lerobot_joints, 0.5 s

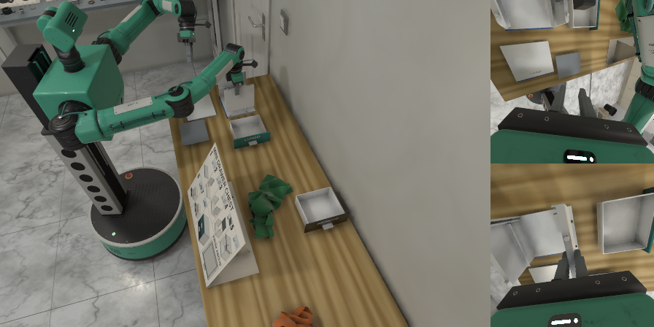R joints 93 -14 -91 45 -86 91 -136, 660 179 151, -1 0 -100, 27 -96 0, 11. L joints 105 64 -82 119 123 -80 58, 462 207 316, 0 -51 -86, -2 -86 51, 26. Torso joints 579. Base. Camera 719 -1082 1148, -2 63 -78, 100 -2 -4
{"right_j1.pos": 92.7, "right_j2.pos": -14.2, "right_j3.pos": -91.0, "right_j4.pos": 45.1, "right_j5.pos": -86.5, "right_j6.pos": 90.9, "right_j7.pos": -136.3, "right_grip.pos": 10, "left_j1.pos": 105.4, "left_j2.pos": 63.9, "left_j3.pos": -81.7, "left_j4.pos": 119.5, "left_j5.pos": 122.8, "left_j6.pos": -79.6, "left_j7.pos": 58.0, "left_grip.pos": 24, "t1.pos": 578.6, "forward.pos": 0.0, "left.pos": 0.0, "turn_left.pos": 0.0}

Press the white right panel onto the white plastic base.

{"right_j1.pos": 92.8, "right_j2.pos": -14.4, "right_j3.pos": -91.2, "right_j4.pos": 44.9, "right_j5.pos": -86.7, "right_j6.pos": 90.6, "right_j7.pos": -136.3, "right_grip.pos": 0, "left_j1.pos": 105.5, "left_j2.pos": 64.0, "left_j3.pos": -81.7, "left_j4.pos": 119.5, "left_j5.pos": 122.9, "left_j6.pos": -79.8, "left_j7.pos": 58.0, "left_grip.pos": 24, "t1.pos": 578.6, "forward.pos": 0.0, "left.pos": 0.0, "turn_left.pos": 0.0}
